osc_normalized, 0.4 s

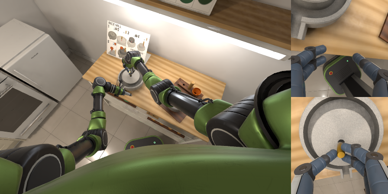R 704 2 128, 0 0 -100, -76 -65 0, 6, tips 0 -12 145, 12 11 147, -12 10 146. L 511 51 114, 13 -43 -89, -57 -77 29, 50, tips 0 34 146, 12 -33 146, -12 -33 146. Base. Camera 94 -11 947, 40 -8 -91, -20 -98 0

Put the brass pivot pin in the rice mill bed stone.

[-0.004, -0.011, -0.049, -0.025, 0.040, -0.018, 1.00, 0.000, 0.000, 0.000, 0.000, 0.000, 0.000, 0.000, 0.000, 0.000, 0.000, 0.000, 0.000, 0.000, 0.000, 0.000, 0.20, 0.000, 0.000, 0.000, 0.000, 0.000, 0.000, 0.000, 0.000, 0.000, 0.000, 0.000, 0.000]
